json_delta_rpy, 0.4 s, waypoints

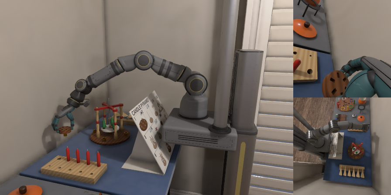R 630 232 141, -1 0 -100, 70 72 0, 49, tips 13 8 105, 20 70 105, 5 70 105. Base. Camera -5 1032 537, 27 -93 -25, -96 -28 0

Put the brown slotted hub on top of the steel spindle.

{"arm": {"position": {"x": -14.9, "y": -124.5, "z": 88.9}, "rotation": {"roll": -0.1, "pitch": 0.9, "yaw": 2.1}, "grip": 0.43, "thumb": {"thumb_x": 0.9, "thumb_y": 17.1, "thumb_z": -2.0}, "index": {"index_x": -0.8, "index_y": -8.4, "index_z": -0.7}, "middle": {"middle_x": -0.1, "middle_y": -9.5, "middle_z": -1.7}}, "base": {"forward": 0.1, "left": -0.1, "turn_left": 0.0}}
